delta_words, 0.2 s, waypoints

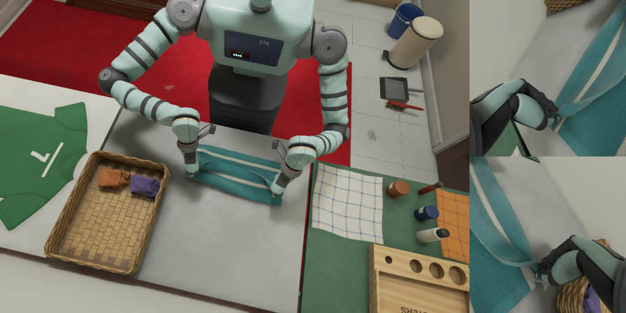R -85 819 329, -2 99 16, 6 16 -99, 1, tips 14 27 105, 18 41 105, 5 40 106. L 188 819 263, 9 99 13, 48 -16 86, 0, tips 14 -28 104, 18 -40 105, 5 -39 104. Base. Camera 883, 6 91 42, 100 -6 0

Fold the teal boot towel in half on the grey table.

R right 4 down 11 away 29 tipaway 5 ccw 16 tipleft 1 close 1t501526489i498483491m500492495 L right 7 down 11 away 31 tipaway 5 cw 15 tipright 3t501475489i497516491m499506496 B500500500
